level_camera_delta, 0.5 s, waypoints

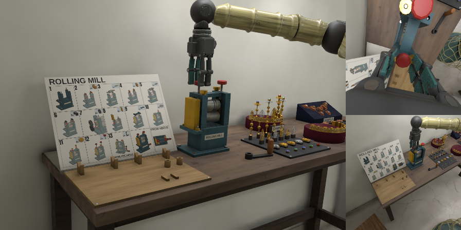R 98 147 1238, 0 100 0, 57 0 -82, 42. Base. Camera 400, 1 22 98, 100 -4 0

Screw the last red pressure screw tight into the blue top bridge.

R500501500500380500500 B500500500
